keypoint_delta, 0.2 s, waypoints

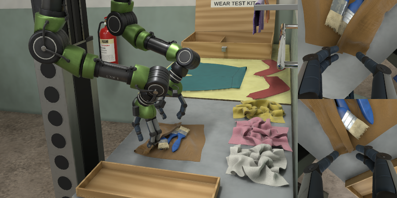R -36 554 1135, 0 100 0, 65 0 -76, 40, tips 0 -29 146, 12 28 147, -12 28 147. L 63 553 1348, 0 100 0, -100 0 -6, 41, tips 0 29 145, 12 -28 146, -12 -28 147. Base. Camera 1405, -2 34 94, 100 5 0

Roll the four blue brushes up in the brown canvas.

R508501499495501489504501512t500500500i500500500m500500500 L510502498506501512496501486t500500500i500500500m500500500 B500500500
